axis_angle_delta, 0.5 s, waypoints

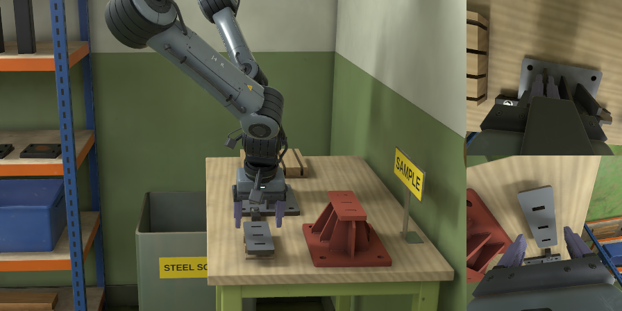R 282 -297 70, 0 31 -95, -100 0 0, 76. L 360 34 54, 33 0 -94, -1 -100 0, 10. Base. Camera 171 -1547 594, 4 96 -29, 100 -5 0

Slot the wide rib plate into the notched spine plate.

right position: 0.0 -0.1 -3.7
left position: 0.0 0.1 -0.1; rotation: 0.28 0.96 0.04 0.4; gripper: 0.0
base: 0.0 0.0 0.0
